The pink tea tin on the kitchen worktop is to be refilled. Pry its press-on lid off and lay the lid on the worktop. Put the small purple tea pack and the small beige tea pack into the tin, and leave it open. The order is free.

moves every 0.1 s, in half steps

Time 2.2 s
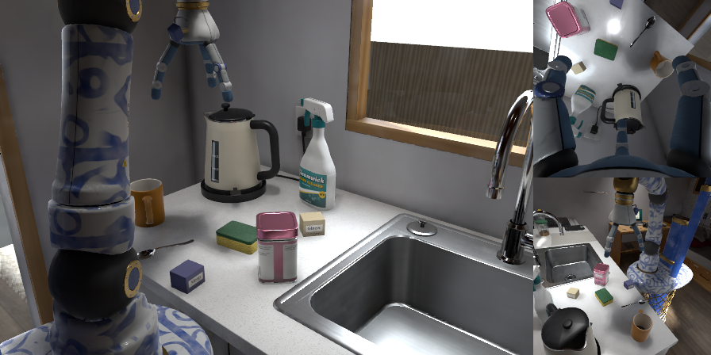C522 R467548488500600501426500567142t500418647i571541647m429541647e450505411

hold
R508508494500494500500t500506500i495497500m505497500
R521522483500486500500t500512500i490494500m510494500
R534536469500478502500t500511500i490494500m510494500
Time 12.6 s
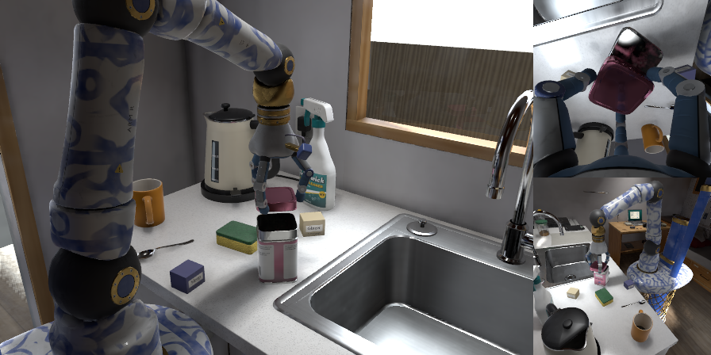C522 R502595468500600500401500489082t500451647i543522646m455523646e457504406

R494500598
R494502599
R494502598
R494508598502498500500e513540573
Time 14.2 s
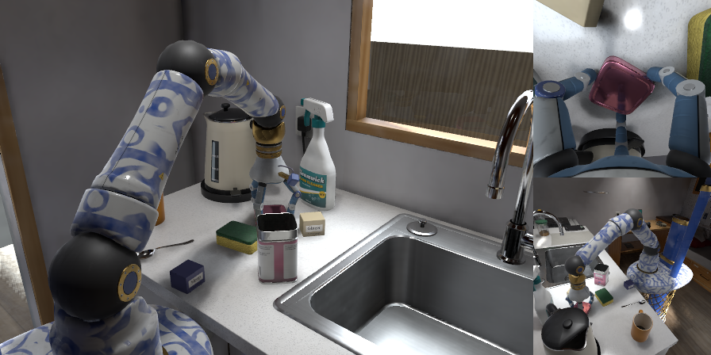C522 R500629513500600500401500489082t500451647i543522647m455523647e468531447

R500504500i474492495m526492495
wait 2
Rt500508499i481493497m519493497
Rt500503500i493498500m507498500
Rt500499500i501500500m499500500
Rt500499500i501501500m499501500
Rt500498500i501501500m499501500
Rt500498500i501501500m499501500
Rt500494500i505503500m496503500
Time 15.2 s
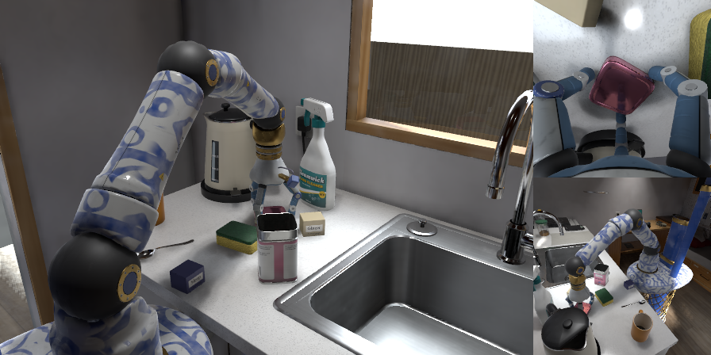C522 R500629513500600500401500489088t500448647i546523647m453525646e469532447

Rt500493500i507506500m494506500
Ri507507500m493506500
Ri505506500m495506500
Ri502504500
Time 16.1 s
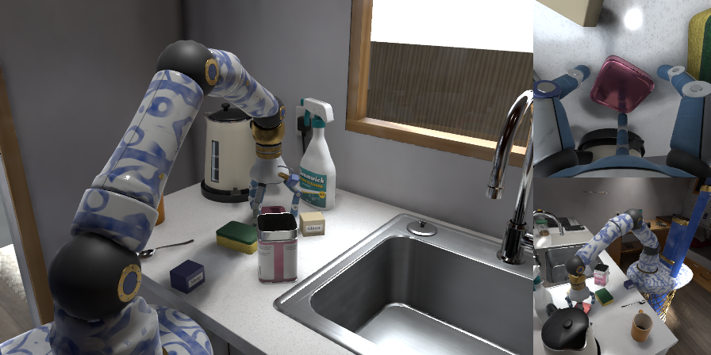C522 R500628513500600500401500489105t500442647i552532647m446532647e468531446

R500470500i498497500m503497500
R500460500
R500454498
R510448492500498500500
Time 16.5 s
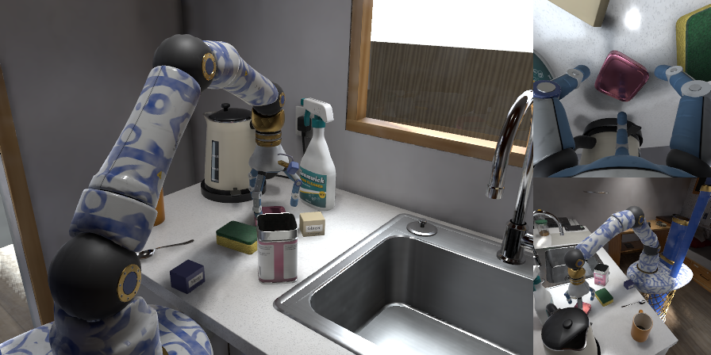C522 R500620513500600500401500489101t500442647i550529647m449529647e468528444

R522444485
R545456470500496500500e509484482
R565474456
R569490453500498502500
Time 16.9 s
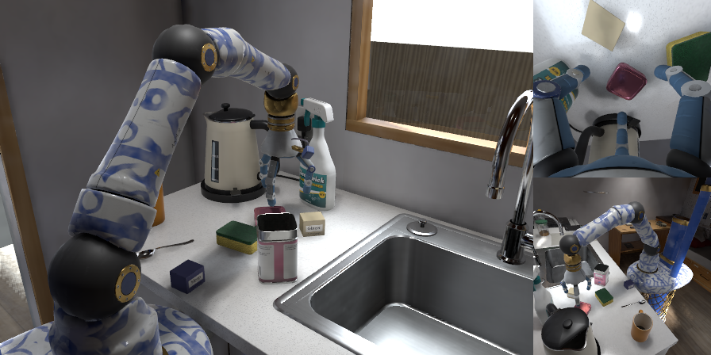C522 R509611507500600501401501486101t500442647i550529647m449529647e470525439

R565498456500496502500
R554502464
R542506471
R530512481
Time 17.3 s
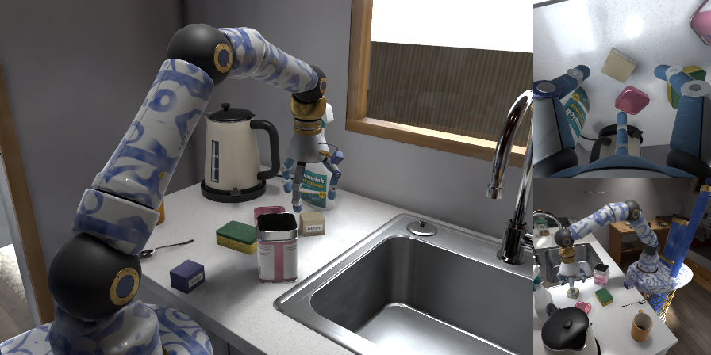C522 R521611499499600500401499484101t500442647i550529647m449529647e476525436

R517516490
R507510496
hold
hold
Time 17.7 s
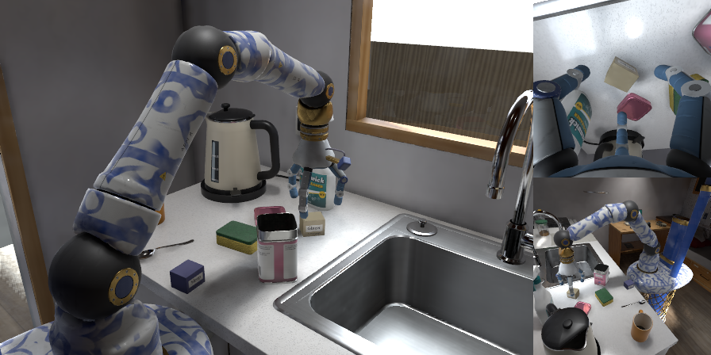C522 R524613497500600500401500485101t500442647i550529647m449529647e477525436

hold
R500506500t500501500i498499500m503499500
R502512500t500506500i493496500m507496500
R502516500t500510500i490494500m511494500
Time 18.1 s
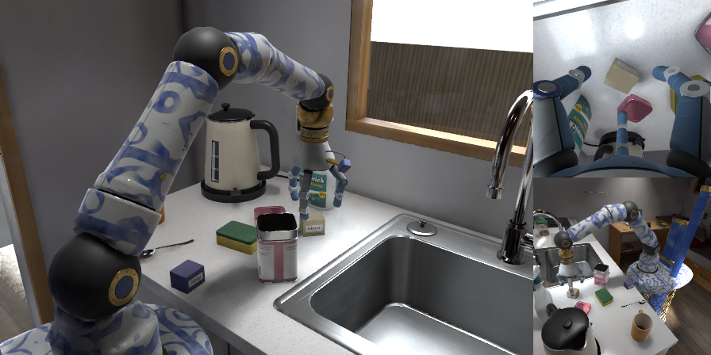C522 R524615498500600500401500485092t500446647i546527647m453527647e477526436

R502518500t500510500i490494500m510494500
R502520500500498500500t500507500i490494500m510494500
R502520500t500506500i490494500m510494500
R500520500t500509500i489494500m510494500
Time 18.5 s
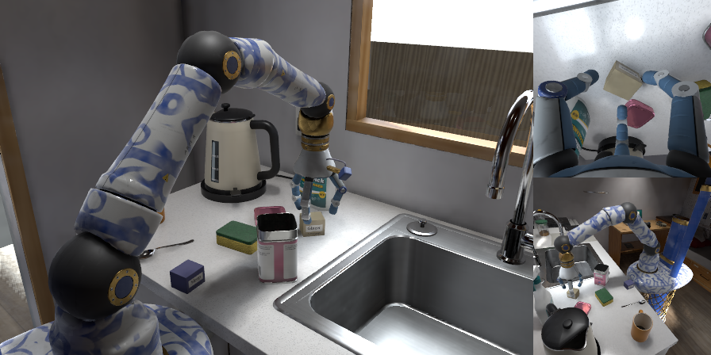C522 R525619498499600500401499484066t500456647i534520647m466520647e478527437

R500520500t500512500i489494500m510494500
R500516500t500512500i495497500m504497500
R500512498t500506500i496498500m504497500
R500506498t500505500i499500500m501500500
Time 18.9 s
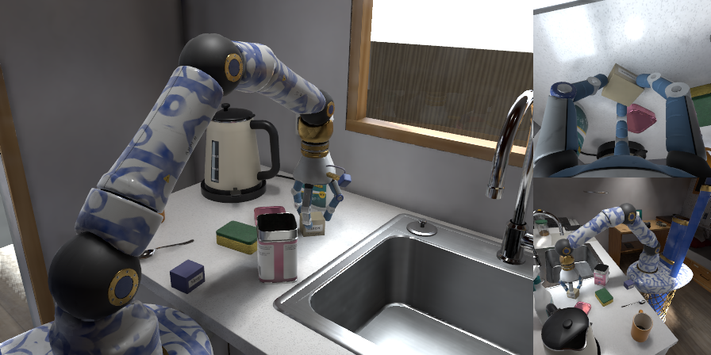C522 R524623498499600500401500484048t500468647i527516647m472516647e479528438

R500502500t500502499i495497499m505498499
Rt500505498i491495497m509496497
Rt500507497i488493495m512493495
Rm511494496
Ri489495496
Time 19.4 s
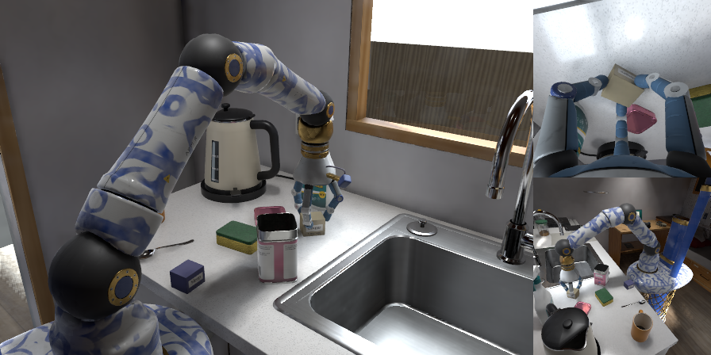C522 R524623498500600500401500484044t500470646i526514646m473514646e479528438

hold
hold
R500476500
R500450498
R498428493500502500500
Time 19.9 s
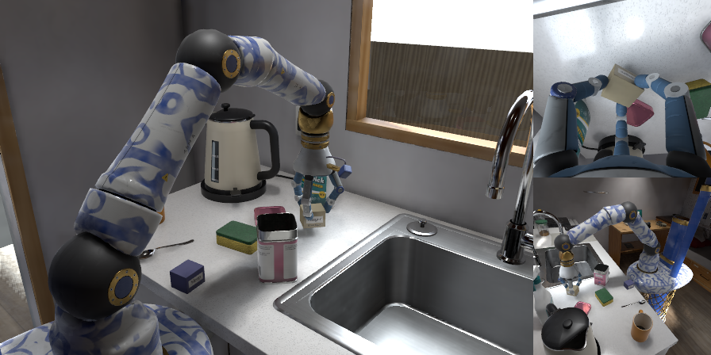C522 R524616497500600500401500484044t500470646i526514646m473514646e478527437

R493414486
R484412471498504500500
R478418457498504500500e465456460
R471432441500504500500
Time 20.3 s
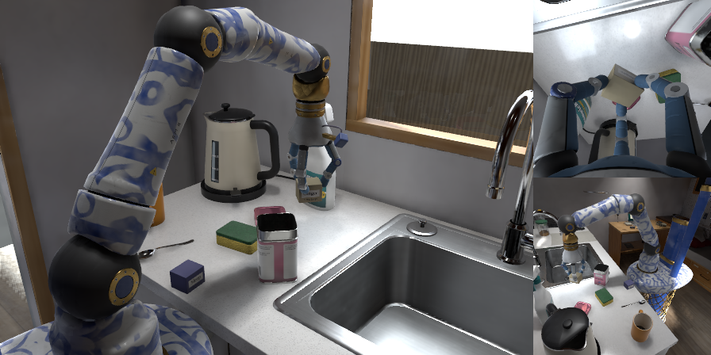C522 R521597490501600500401501487044t500470646i526514646m473514646e473518429

R465446427500504500500
R461464416500504502500
R458480413498504501500
R459492416498504501500
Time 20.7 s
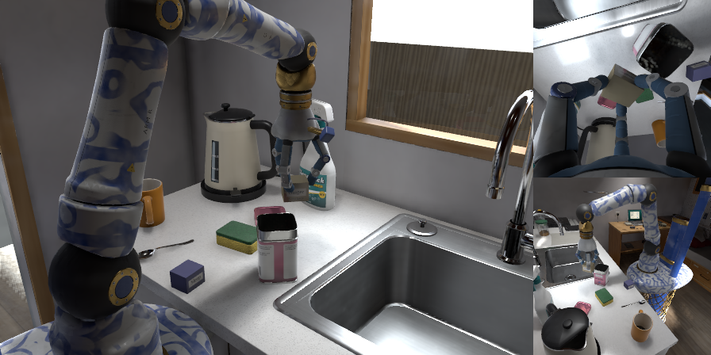C522 R512590472501600501401501490044t500470646i526514646m473514646e463507413

R464498423498504501500
R469502435498504501500
R472504446
R480502458
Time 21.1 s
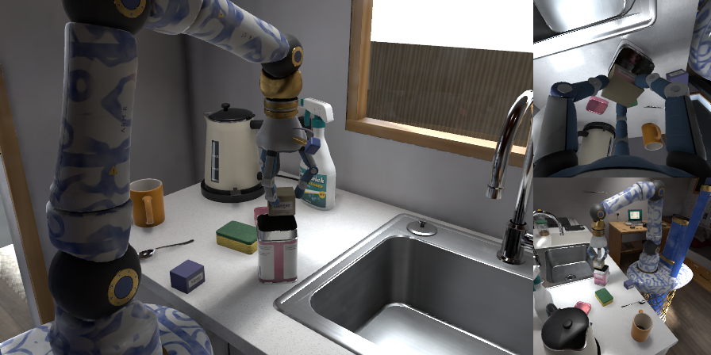C522 R505591458500600500400500492044t500470646i526514646m473514646e455503400

R486500472
R493500486
hold
R500500500
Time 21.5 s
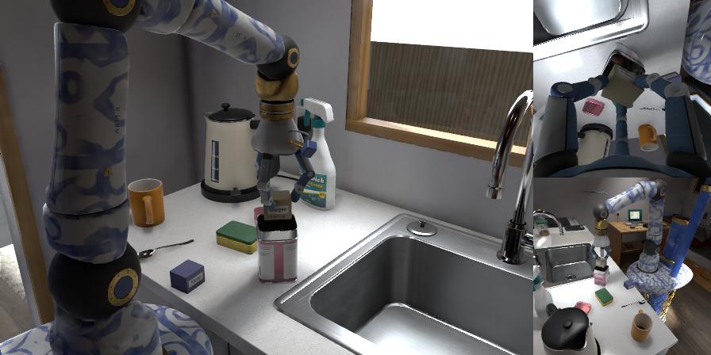C522 R504591456500600500400500492044t500470646i526514646m473514646e453502397

hold
R500502500
R500514500
R500530500
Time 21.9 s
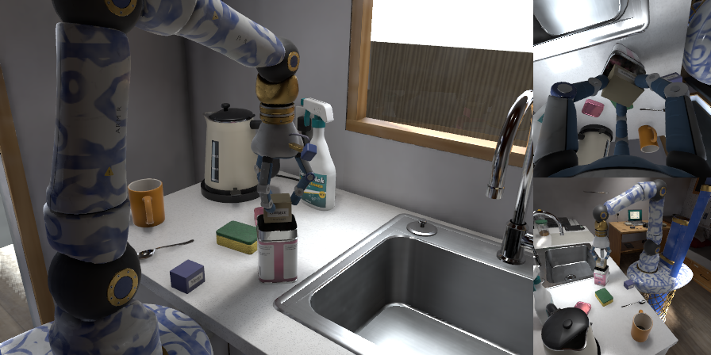C522 R504593456500600500400500492044t500470646i526514646m473514646e454502398

R500538500
R500538500
R500530500
R500522500
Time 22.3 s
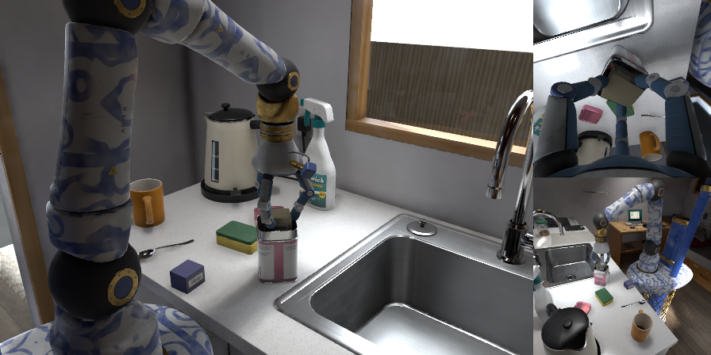C522 R504601456500600500400500492044t500470646i526514646m473514646e455503400

R500512500
hold
hold
R498498500t500503499i494498498m506497498
R498492500t500500501i499500500m501500500
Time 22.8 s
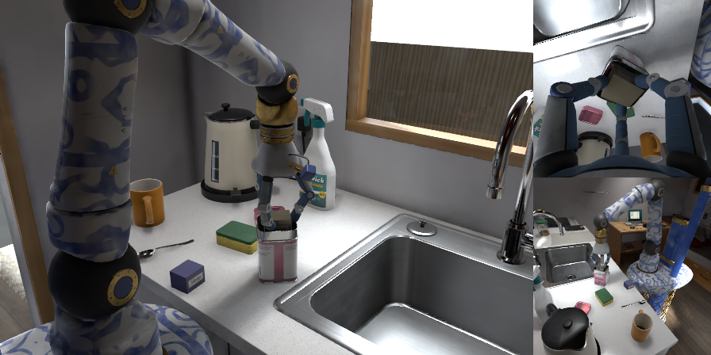C522 R504601456500600500400500492045t500470646i526514646m473514646e455503400

R500488500t500499500i501500500m499501500
R496488499t500499500i501501500m499501500
R479482495500494500500t500498500i502501500m498501500
R457476489500486500500t500497500i502501500m498501500
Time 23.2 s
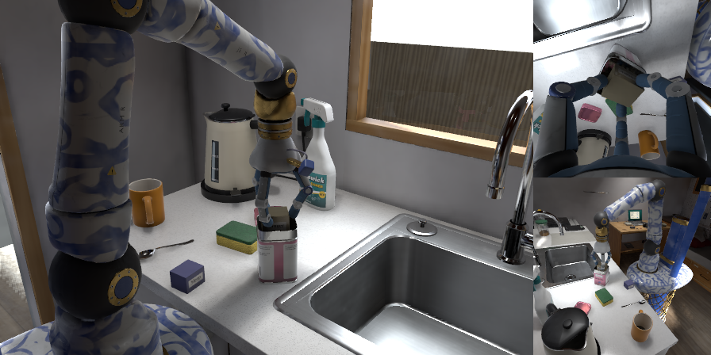C522 R502598455500600500400500490049t500468646i528515646m471515646e454502398

R434480485500470500500t500491500i508505500m493505500
R420488482500456500500t500484500i512508500m489507500
R414496481500450502500t500479500i515509500m487509500
R416500481500448502500t500481499
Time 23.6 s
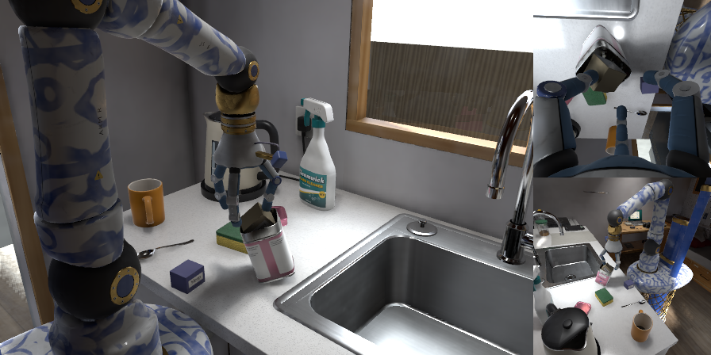C522 R486595451501600500408501462077t500451646i539522647m461522646e446501388

R416506483500448502500t500490499i506504500m494504500
R416516481500448502500t500502500
R424532483500448502500t500506501
R437548486500452502500t500506501
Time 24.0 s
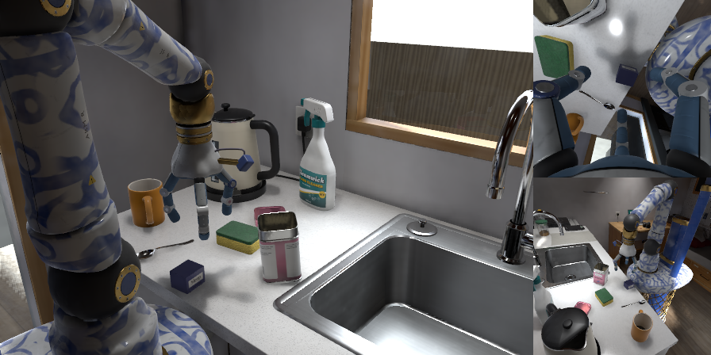C522 R468599448501600500430501428090t500445646i545526647m455526646e441501379

R457558491500466502500
R478558497500482502500
R490548498
R498536500502498500500
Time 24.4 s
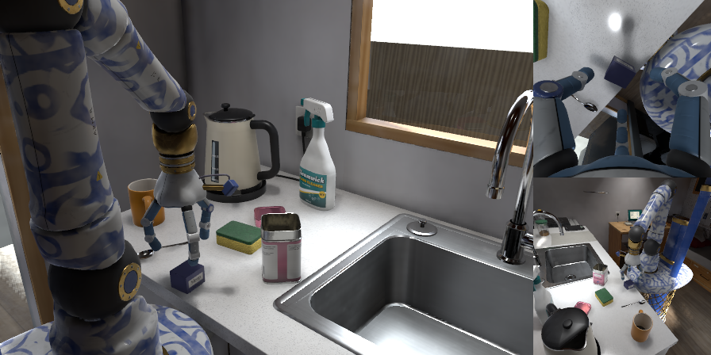C522 R461611446500600499444499417088t500448647i545526647m455526646e443501383

R500518500
hold
hold
hold
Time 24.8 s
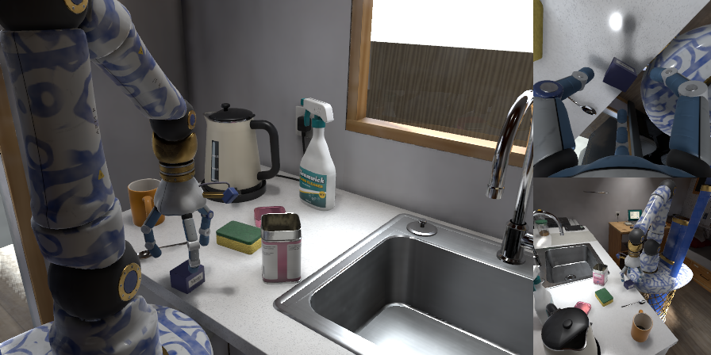C522 R461614446500600500444500417088t500448647i545526647m455526646e443501384

hold
R501512502t500505500i495497500m505497500
R503524505t500511500i490494500m510494500
R502532507500498500500t500512500i490494500m511494500
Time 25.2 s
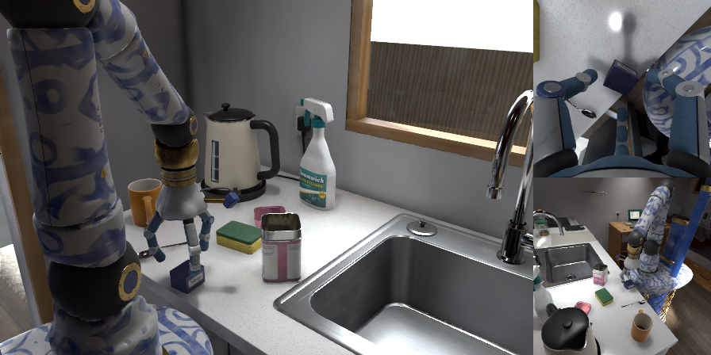C522 R461617447500600500444500417073t500455647i539522647m461522647e444501387

R500536506t500512500i490494500m510494500
R500534502t500512500i489494500m510494500
R500528500t500502500i498499500m502499500
R500514500t500505498i493496498m507496498
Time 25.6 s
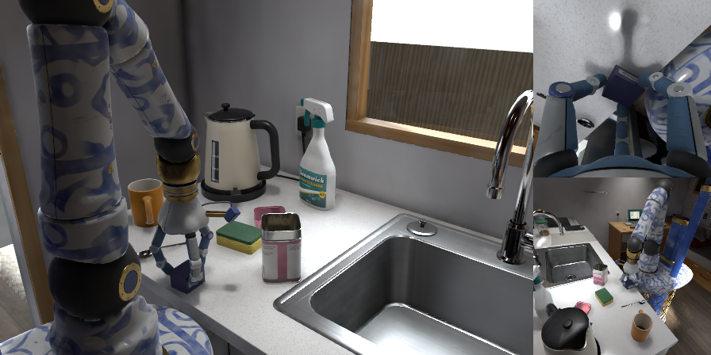C522 R461624447500600500445500417053t500465647i530517647m470517647e446501394

R500504500t500504500i496498500m503498500
Rm504498500
Rt500503501i501501501m499501501
Rt500501499i496498499m504499499
Rt500504498i491495497m508496497
Rt500506497i488493495m512493496
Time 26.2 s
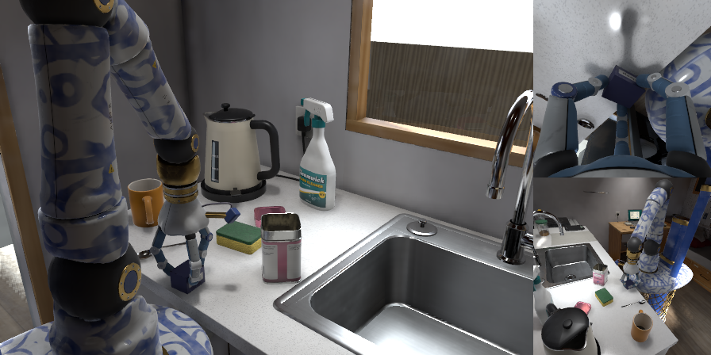C522 R461624447500600500445500417046t500470646i527515647m473516646e447501394

hold
Ri490495496m510495497
Ri490496497m510496497
R500496500
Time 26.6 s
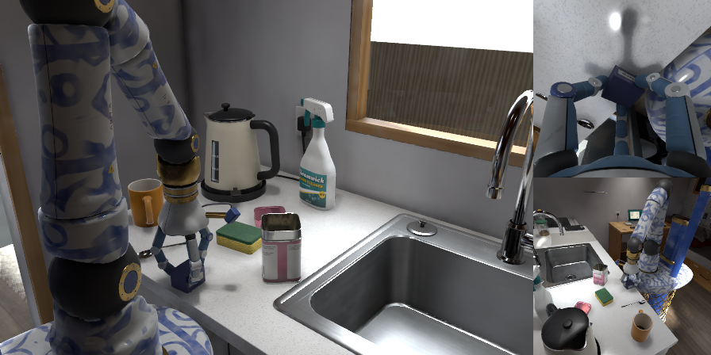C522 R461624447500600500445500417044t500470646i526514646m473514646e447501394

R500476500
R502452500500502500500
R506428500500516500500
R512414501498532500500i489497497m511497497
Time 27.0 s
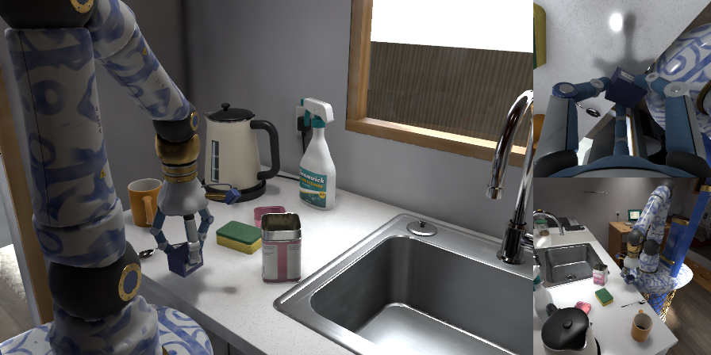C522 R462612448500600501438501422040t500474644i526513646m473513646e444501386

R526410504498542500500i490497497m510497497
R541416508500548500500
R561428511500550502500
R575444515498550501500
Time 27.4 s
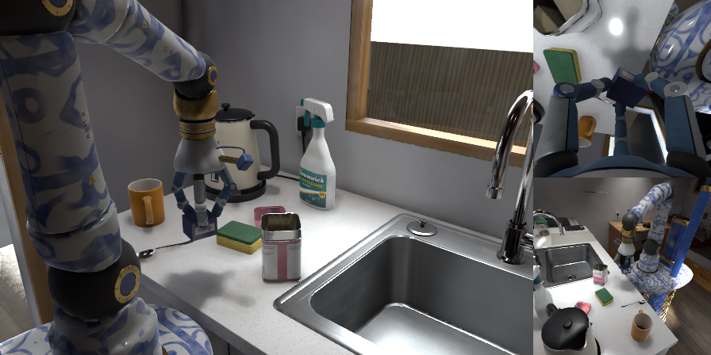C522 R473595450499600501414500448039t500475644i526512646m473512646e441501380

R586460517498550500500
R590476518499548498500
R591488516500548498500
R586498517500544500500
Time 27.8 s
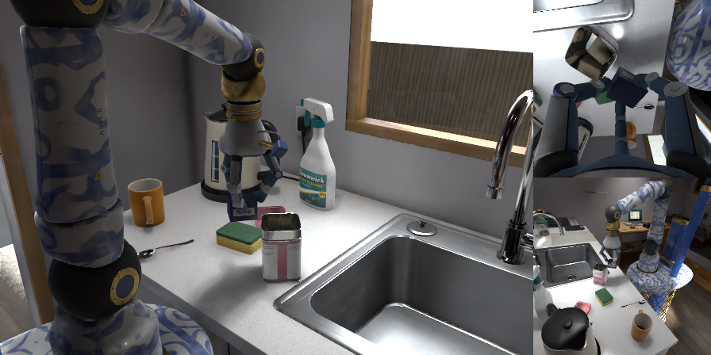C522 R492590453499600500402500483039t500475644i526512646m473512646e447501389

R575502515500532500500
R561502511500522498500
R544502507500512498500
R532500506
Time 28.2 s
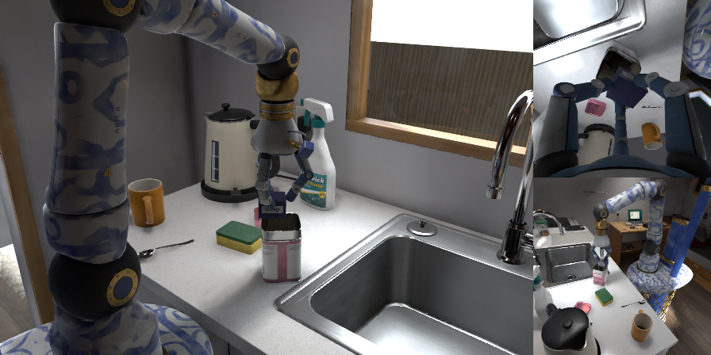C522 R505591456499600500400499497039t500475644i526512646m473512646e453502397

R517500504
hold
hold
R508508500
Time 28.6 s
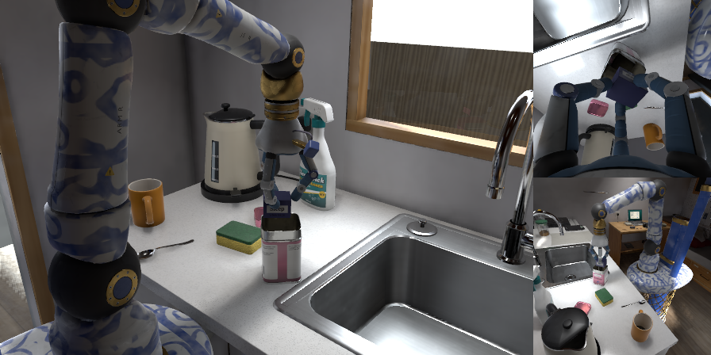C522 R506591456500600500400500497039t500475644i526512646m473512646e454502398

R516520500
R512530501
R504536501
R500532500
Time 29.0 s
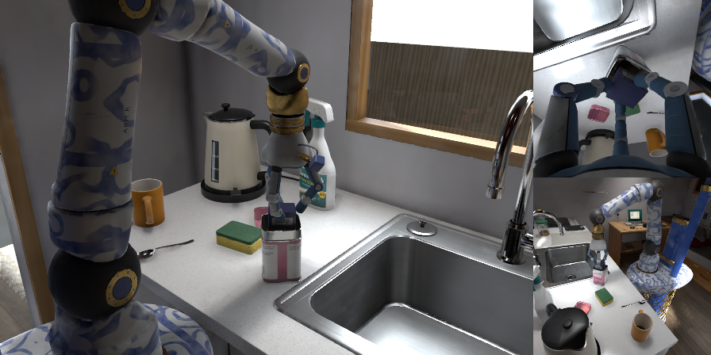C522 R508598456500600500400500497039t500475644i526512646m473512646e457503401

R500524500
R499514498
hold
R500498500
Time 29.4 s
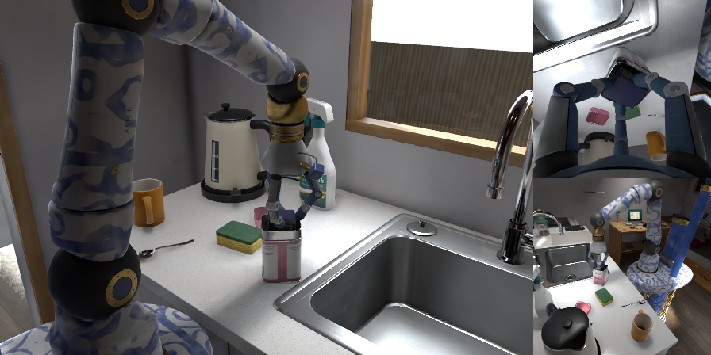C522 R508600456500600500400500497039t500475644i526512646m473512646e457503402

hold
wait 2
R500498500t500498501i493499498m507499498
R500496500t500488502i503505500m497505500
R500492500t500476503i515512501m485512501
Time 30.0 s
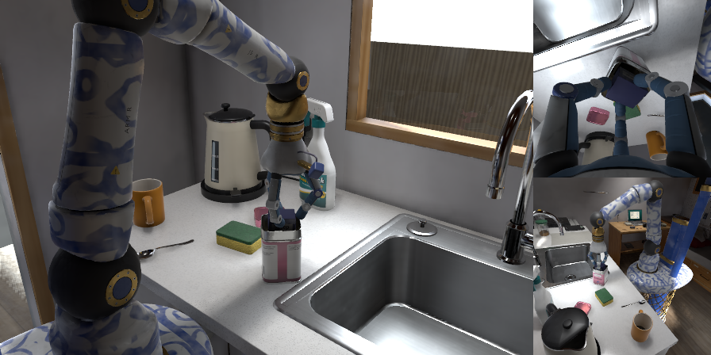C522 R508600456500600500400500497043t500472645i527513646m472513646e457503402

R500488500t500475502i519514501m482514501
R499472498i516510500m485510500
R491456494m492505500
R471448483
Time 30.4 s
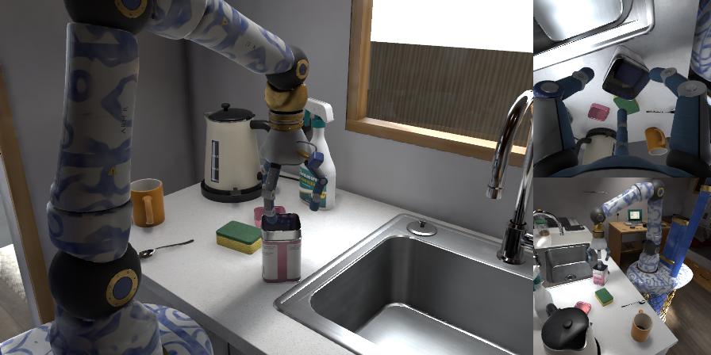C522 R507594455500600500400500497088t500447647i545526647m455526647e455502399

R451448473
R439460464
R437476462
R446484468
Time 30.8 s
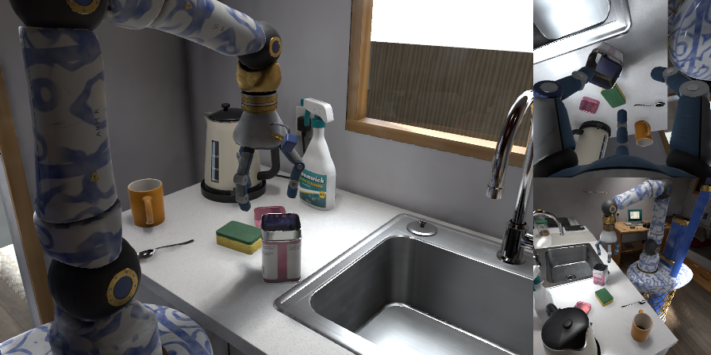C522 R495585448500600501400501497090t500447647i546527646m454527647e446501387

R455486474
R464490481
R473494483
R487496493
